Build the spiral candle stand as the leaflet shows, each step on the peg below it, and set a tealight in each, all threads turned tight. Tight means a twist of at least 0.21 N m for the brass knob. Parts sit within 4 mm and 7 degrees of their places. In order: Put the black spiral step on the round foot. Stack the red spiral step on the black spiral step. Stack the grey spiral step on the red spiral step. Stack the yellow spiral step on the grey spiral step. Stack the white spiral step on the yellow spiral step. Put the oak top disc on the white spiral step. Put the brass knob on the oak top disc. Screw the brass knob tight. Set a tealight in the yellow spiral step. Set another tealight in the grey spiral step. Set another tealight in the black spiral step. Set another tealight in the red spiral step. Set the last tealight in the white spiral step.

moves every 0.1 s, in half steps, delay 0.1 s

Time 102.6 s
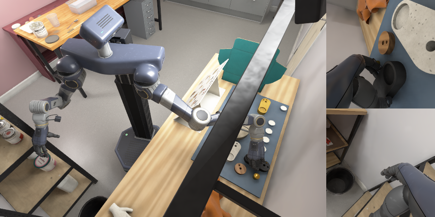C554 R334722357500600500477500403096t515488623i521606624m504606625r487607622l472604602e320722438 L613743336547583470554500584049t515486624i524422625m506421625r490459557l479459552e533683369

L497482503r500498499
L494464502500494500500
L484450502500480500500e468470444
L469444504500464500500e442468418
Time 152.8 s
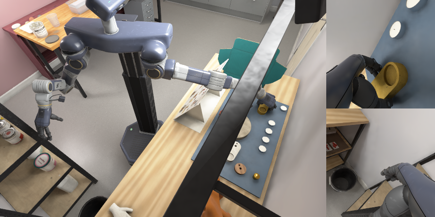C554 R344701372500600500478500403096t515488623i521606624m504606625r487607622l472604602e330701453 L652744430524590537416500554053t515490625i524422626m506422626r490459566l479461560e555660410

Lt501488499m500506498l500500499
Lt501476497i499510498m500512497r500500497l501500497
Lt502467493i499516497m500517495
Lr500500497l501499497
Lt502467492i498518496m499519494r500500497l501500497
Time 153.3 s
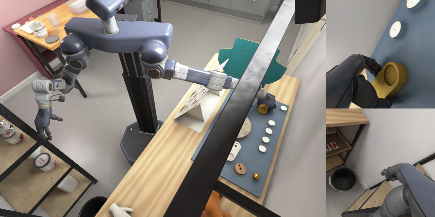C554 R344701372500600500478500403096t515488623i521606624m504606625r487607622l472604602e330701453 L652744430524590537416500554050t515488624i524423625m506422625r490459564l479461558e555660410

L498498501t502468493l500500498
Lr500500497l500500498
hold
L499496503m500518495r500499497l500499498
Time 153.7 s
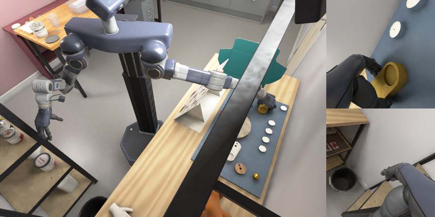C554 R344701372500600500478500403096t515488623i521606624m504606625r487607622l472604602e330701453 L652744430524590537416500554049t515487625i523424625m506423625r490459560l479461554e555660410

L496484502e498496486
L496466502e497490473
L493436494501496497500r499499498l500499499e497458456
L484412487500492500500e491430443
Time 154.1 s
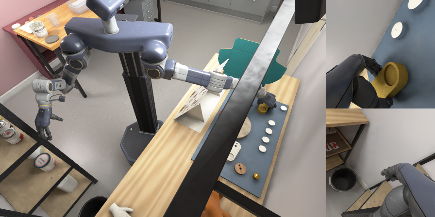C554 R345701372500600500478500403096t515488623i521606624m504606625r487607622l472604602e330702453 L652741430524590537416500554049t516487625i523424625m507423625r491459557l479460552e554659407

L473394477500488500500e482418425
L462388472500482500500e468422418
L456384468500478500500e456428416
L454386467501478502500e451438423
